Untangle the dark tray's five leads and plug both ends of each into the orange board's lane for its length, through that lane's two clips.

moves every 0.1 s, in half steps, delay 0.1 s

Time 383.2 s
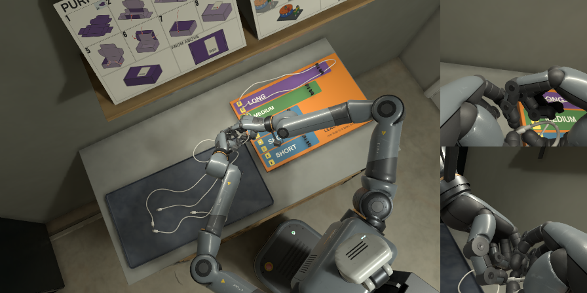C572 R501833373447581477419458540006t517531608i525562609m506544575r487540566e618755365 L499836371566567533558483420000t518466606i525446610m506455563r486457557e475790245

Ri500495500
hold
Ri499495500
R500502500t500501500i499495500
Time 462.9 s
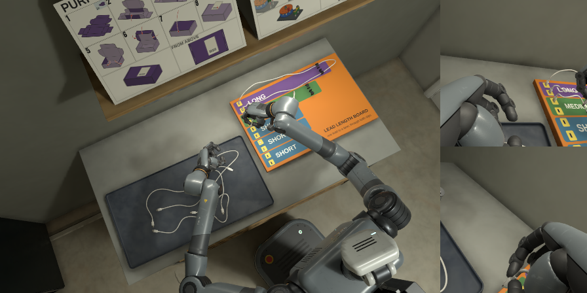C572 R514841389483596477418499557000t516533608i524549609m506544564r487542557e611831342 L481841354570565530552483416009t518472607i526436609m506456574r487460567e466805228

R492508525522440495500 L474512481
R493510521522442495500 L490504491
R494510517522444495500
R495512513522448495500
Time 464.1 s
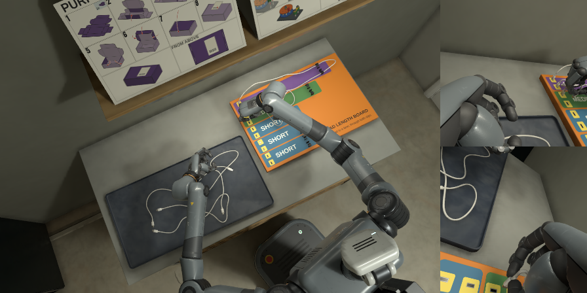C572 R513859401499600498401499488000t516533608i524549609m506544564r487542557e603820350 L474844350572564527548483414009t518472607i526436609m506456574r487460567e466805226

hold
hold
R500506500491494502500
R500514500483490502500
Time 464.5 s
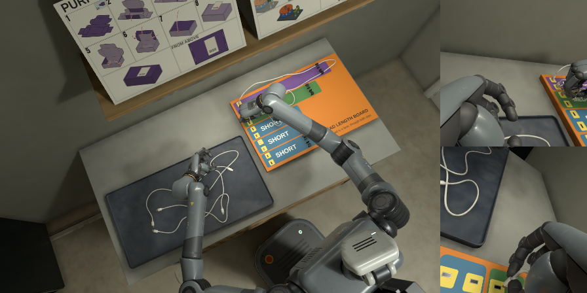C572 R513861401499600499401499488000t516533608i524549609m506544564r487542557e603821350 L474844350572564527548483414009t518472607i526436609m506456574r487460567e466805226

R498516501483492504500
R498514501485492505500
R500510500
R500508498
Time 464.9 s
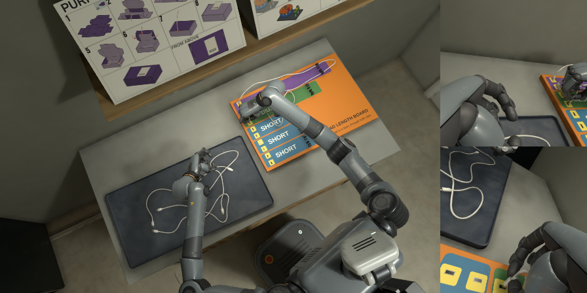C572 R512864401497599486402494481000t516533608i524549609m506544564r487542557e598817351 L474844350572564527548483414009t518472607i526436609m506456574r487460567e466805226

R500508498
R500510500
R500510502
hold
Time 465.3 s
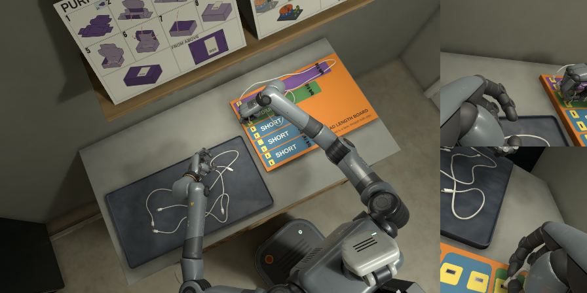C572 R512864400496599486402493481000t516533608i524549609m506544564r487542557e597816351 L474844350572564527548483414009t518472607i526436609m506456574r487460567e466805226

R500510500
R503510497
hold
R500510500
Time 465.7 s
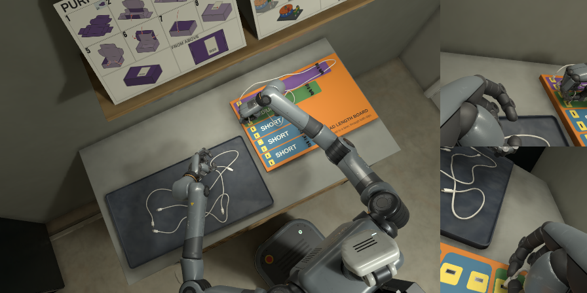C572 R512864400496599486402494481000t516533608i524549609m506544564r487542557e597817350 L474844350572564527548483414009t518472607i526436609m506456574r487460567e466805226

R500510502
hold
hold
R500504502494496501500
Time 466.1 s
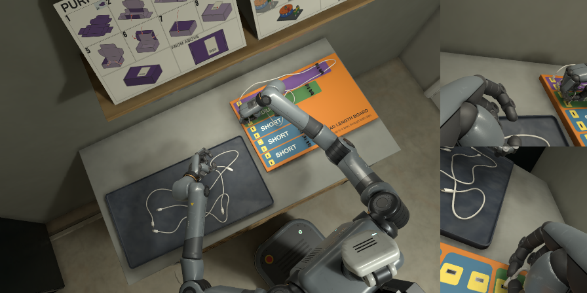C572 R512865400496599486402494481000t516533608i524549609m506544564r487542557e597817350 L474844350572564527548483414009t518472607i526436609m506456574r487460567e466805226

R500498502489492502500 L498500501
R500494500489490502500
R500492498492492500500
R501492496496496501500
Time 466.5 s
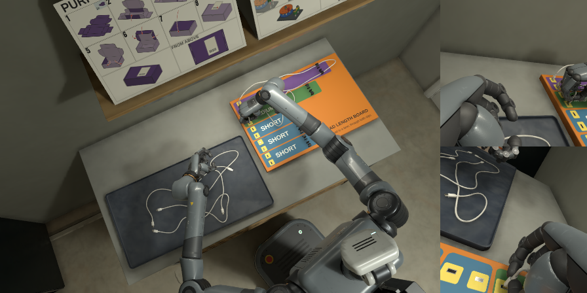C572 R512864400496598481403492477000t516534608i524549609m506544564r487542557e593813351 L474844350572564527548483414009t518472607i526436609m506456574r487460567e466805226

hold
R504504501 L502500500
R501508502
R500510502
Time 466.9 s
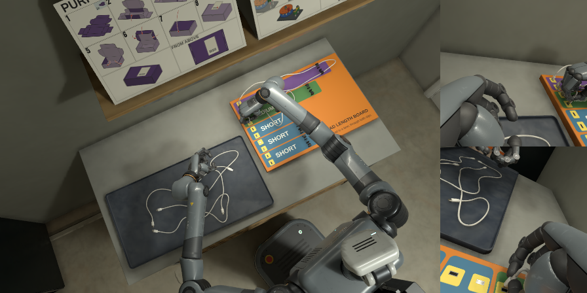C572 R513864400496597478404490475000t516534608i524549609m506544564r487542557e592812352 L474844350572564527548483414009t518472607i526436609m506456574r487460567e466805226

R500508500
R500508500
R500506502
R500506500
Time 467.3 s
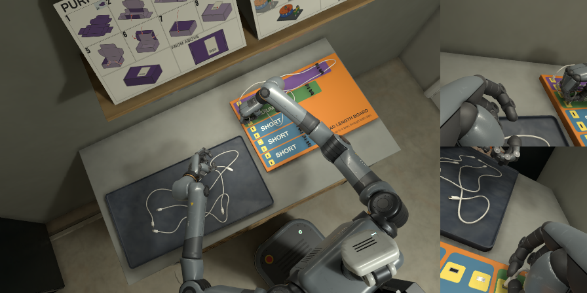C572 R513865400496597478404490475000t516534608i524549609m506544564r487542557e591811352 L474844350572564527548483414009t518472607i526436609m506456574r487460567e466805226

R501506496
hold
R500506500
L498500500
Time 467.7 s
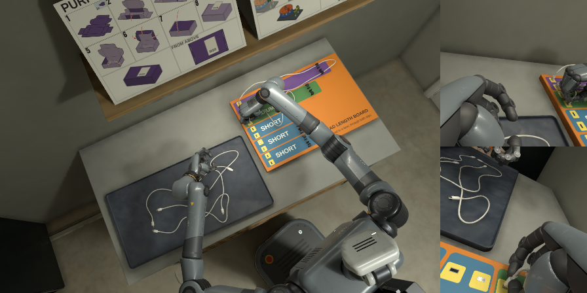C572 R513865400496597478404490475000t516534608i524549609m506544564r487542557e592812352 L474844350572564527548483414009t518472607i526436609m506456574r487460567e466805226

hold
hold
hold
R500510500
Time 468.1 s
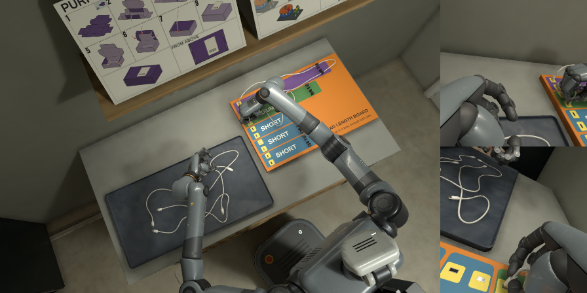C572 R513865400496597478404490475000t516534608i524549609m506544564r487542557e592811352 L474844350572564527548483414009t518472607i526436609m506456574r487460567e466805226

R500512500
R500512500
R500512502
R500512498 L500502502
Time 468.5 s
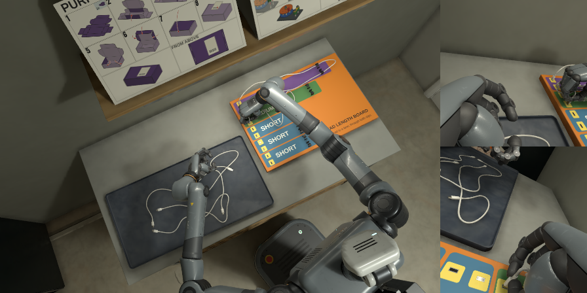C572 R512865400496597478404490475000t516534608i524549609m506544564r487542557e591811352 L474843350572564527548483414009t518472607i526436609m506456574r487460567e466805226

R503512495
R503510497
R500510500
hold
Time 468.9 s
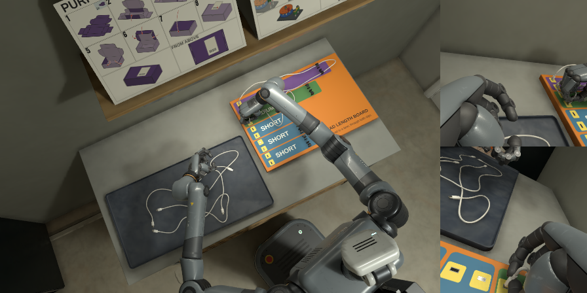C572 R513865400496598478404490475000t516534608i524549609m506544564r487542557e592812351 L474844350572564527548483414009t518472607i526436609m506456574r487460567e466805226

hold
R502518500t505520489i499482485m500501500r500501499
R502524499t505521489i499481484
R502524499
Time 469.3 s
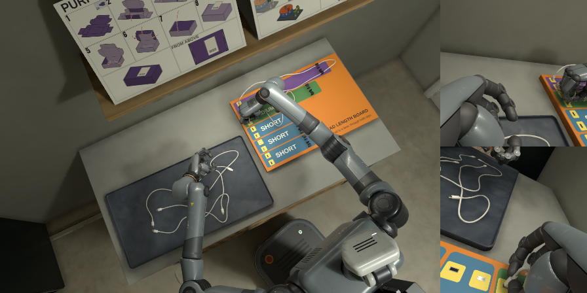C572 R513865400496597478404490475000t516534608i524549609m506544563r486542557e591811351 L474844350572564527548483414009t518472607i526436609m506456574r487460567e466805226

hold
hold
R504526499t505524486i498479481
R504528499t505525486i498478481
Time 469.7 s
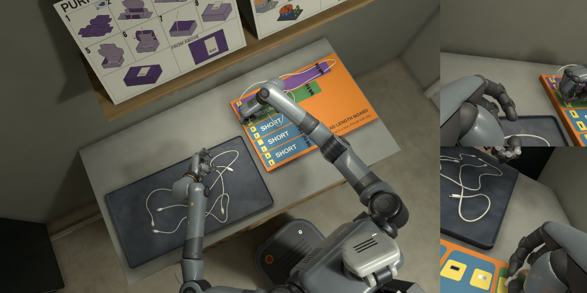C572 R513866400496598478404490475000t516534608i524549609m506545563r486543556e591811351 L474844349572564527548483414009t518472607i526436609m506456574r487460567e466805226

Ri498478480
hold
hold
R502512500t505524486i498479481
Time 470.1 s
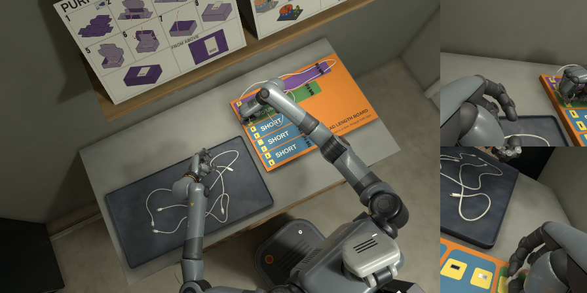C572 R513866400496598479404490475000t516534607i524550609m506545563r486543556e591811351 L474843349572564527548483414009t518472607i526436609m506456574r487460567e466805226

R500502500t505523488i498480483
R498500500t504515492i499488489m500499503r500499502
R500500500t502502498i500506497m500498507r500499505
Rt502490501i502519500m500500508r500497508
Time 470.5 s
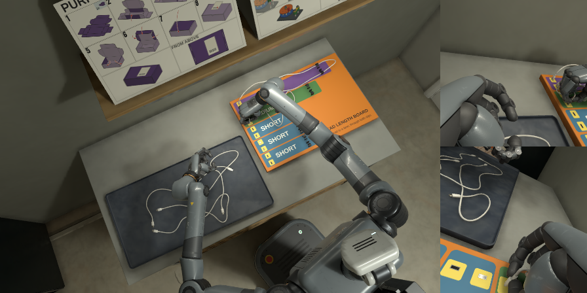C572 R513866400496597478404491475000t516534608i524550609m506545564r486543557e591812351 L474844350572564527548483414009t518472607i526436609m506456574r487460567e466805226

Rt501487501i502521500m500500510r500499507
R498502500t501486502i502517501m500501508r500499508
Rt500495499i501506500m500500508r500500507
Rm500501506r500500506
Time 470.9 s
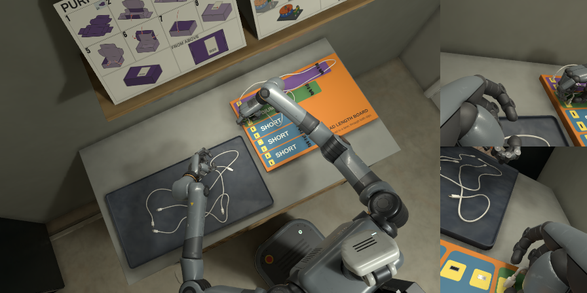C572 R513865400496597478404490475019t517521609i526571608m506544574r487540566e591811351 L474844350572564527548483414009t518472607i526436609m506456574r487460567e466805226

hold
Rt500501500r500500502
Rr500500501
Rm500501501r500500499
hold
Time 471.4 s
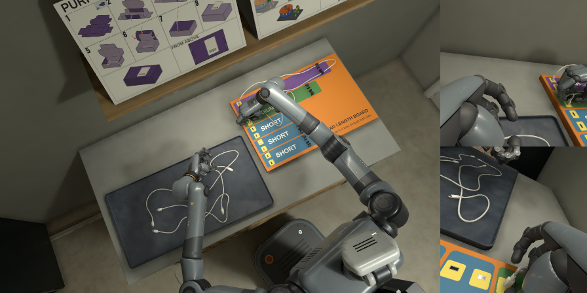C572 R513865400496597478404490475018t517522608i526571609m506544577r487540570e591811351 L474844350572564527548483414009t518472607i526436609m506456574r487460567e466805226

R500504498t500497500i500503500m500501500r500500499
R504492493t500495500i501505500r500500499
R509476490m500500499r500500499
R511466486
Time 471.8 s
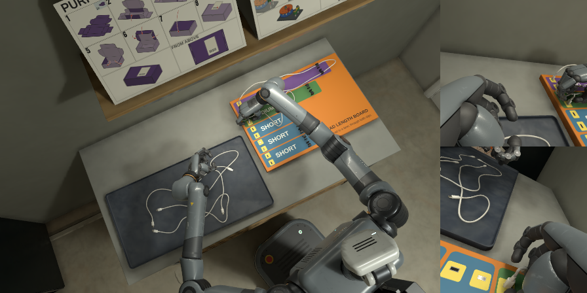C572 R513865400496597478404490475022t517520608i526573609m506544576r487540568e593812351 L474844350572564527548483414009t518472607i526436609m506456574r487460567e466805226

R514458485r500500499 L502498500
R512456484
R507452487
R506444491m500500499
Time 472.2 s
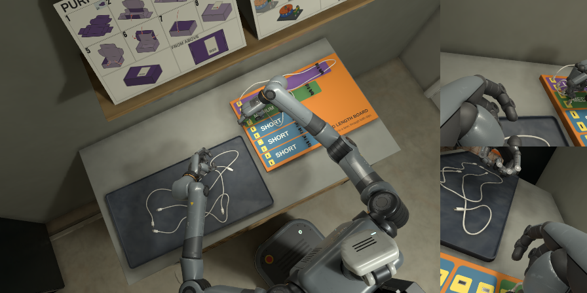C572 R515856397496598478404491475026t517518608i527575609m506544576r487540567e599816352 L474844350572564527548483414009t518472607i526436609m506456574r487460567e466805226

R504438493
R501446494
R501458496 L500500498
R500478498
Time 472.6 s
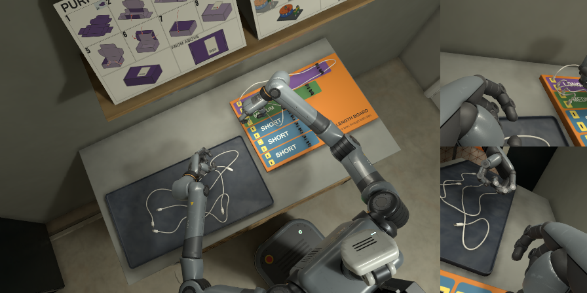C572 R516844395496597478404490475026t517518608i527576609m506544575r487540567e601815353 L474844350572564527548483414009t518472607i526436609m506456574r487460567e466805226

R500494500
hold
hold
R524500512500512498500t500506500i500495500
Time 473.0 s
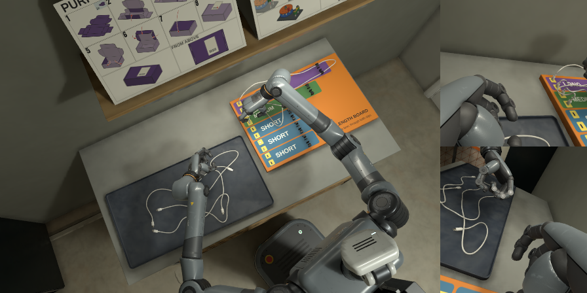C572 R516841395496597478404490475026t517518608i527576609m506544575r487540567e602814353 L474844350572564527548483414009t518472607i526436609m506456574r487460567e466805226

R551500527503524497500t500511500i499489500
R575500538505532495500t500511500i499488500e574520499
R588498545505538495500t500500499i500499499
R591500548505540495500t501504498i500496498m500500498r500500498
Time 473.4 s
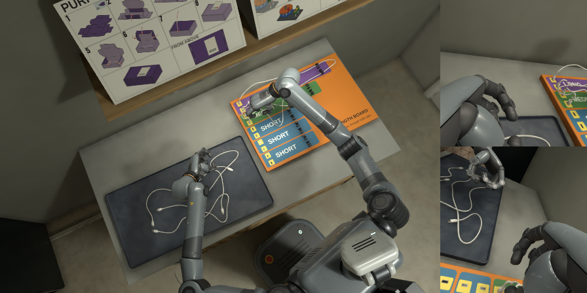C572 R526841400496598480401493490013t517526608i526566609m506544575r487540567e611817353 L474844350572564527548483414009t518472607i526436609m506456574r487460567e466805226

R589500548505542495500t500497500i500498500m500499500r500500499
R587498547505542495500t500501500
R588498545503540495500t500502501m500500501r500500501 L499500498
R590500546503540495500
